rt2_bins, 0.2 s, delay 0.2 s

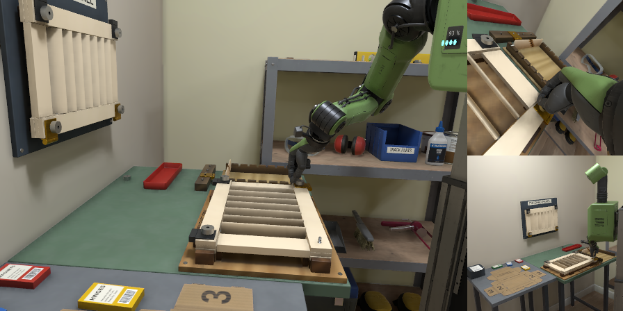R 194 -387 63, 1 -1 -100, -10 -100 0, 0, tips 26 47 120, 25 58 126, 7 62 127, -10 41 62. Base. Camera 745 460 364, -37 -90 -23, -93 37 4

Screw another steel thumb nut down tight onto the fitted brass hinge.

0 131 126 128 128 126 128 201 124 124 128 128 128 128 128 128 128 128 128 128 128 128 128
